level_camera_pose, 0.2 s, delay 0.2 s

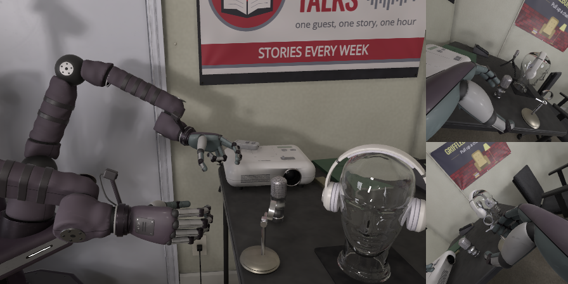R -47 374 645, 66 25 71, 75 -10 -66, 47, tips 15 11 139, 21 73 140, 4 74 140, -12 74 136, -27 77 121. L 16 370 895, 33 46 -82, -94 12 -32, 88, tips 15 10 140, 23 -93 141, 6 -93 140, -9 -32 70, -22 -32 63. Camera 1237, -1 32 95, 100 2 0
R488594411566525571575490434047t500500500i500500500m500500500r500500500l500500500 L504592474533546418406512468088t500500500i500500500m500500500r500500500l500500500

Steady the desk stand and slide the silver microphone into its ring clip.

R503601405586511549550497413048 L523591477557536427421503439088
